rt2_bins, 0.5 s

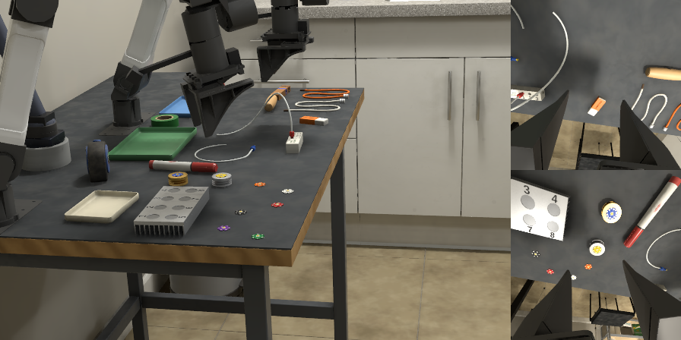R 364 -108 114, 16 9 -98, -51 86 -1, 75. L 396 295 119, 1 0 -100, 1 100 0, 75. Camera 793 -1476 501, -23 92 -32, 97 22 -5

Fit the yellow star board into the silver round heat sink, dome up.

1 128 128 128 128 128 128 1 128 128 128 128 128 128 0
